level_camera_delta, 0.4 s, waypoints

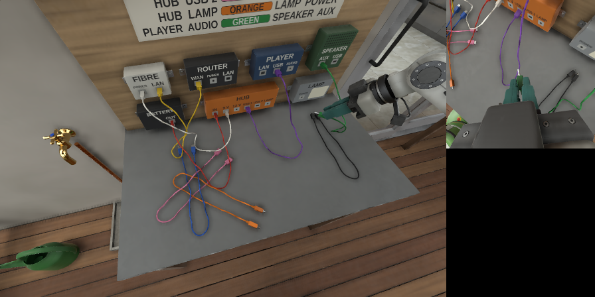R 325 402 393, -48 83 27, 50 0 86, 11. Base. Head -14 57. Camera 602, 0 84 54, 100 0 0

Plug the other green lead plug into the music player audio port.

R466478551500550500489
